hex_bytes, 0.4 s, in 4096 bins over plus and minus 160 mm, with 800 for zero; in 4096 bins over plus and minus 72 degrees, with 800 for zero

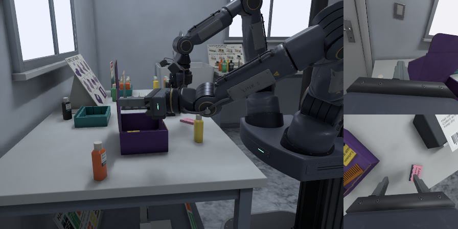R 29 248 1097, -6 100 3, 48 0 88, 69. L -128 163 710, -98 6 17, 17 -3 98, 0. Base. Camera 353, 0 27 96, 100 0 0

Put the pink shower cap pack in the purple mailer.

6EEAB19777EF7F791C5FD7FE801804800800800FFF800800800
